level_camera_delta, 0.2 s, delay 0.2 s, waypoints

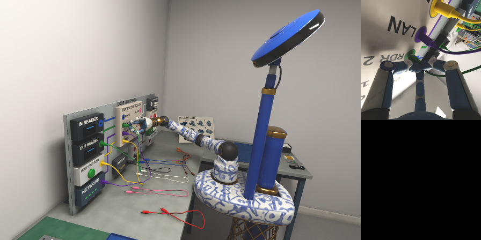R -278 327 1080, -75 1 -66, 66 0 -75, 0, tips 0 -7 130, 8 2 135, -8 2 135. Base. Camera 663, 2 24 97, 100 -8 0

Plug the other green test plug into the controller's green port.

R483501504500501500513t500510492i474488475m525488476 B500500499
